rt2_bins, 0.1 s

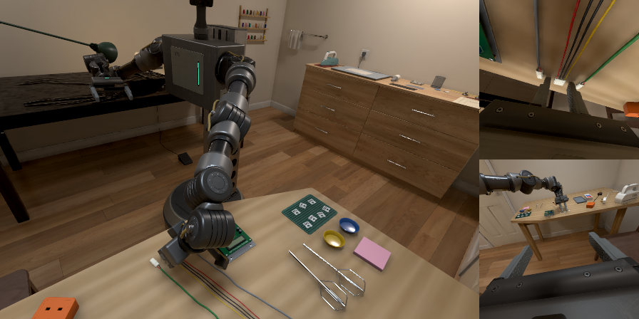R 429 -84 207, 22 94 -26, 97 -21 7, 110. L 624 527 20, 6 -60 -80, 100 10 0, 33. Camera 837 875 545, -67 -51 -53, -64 76 9

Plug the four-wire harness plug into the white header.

0 128 128 128 128 128 128 0 128 128 126 128 128 128 180
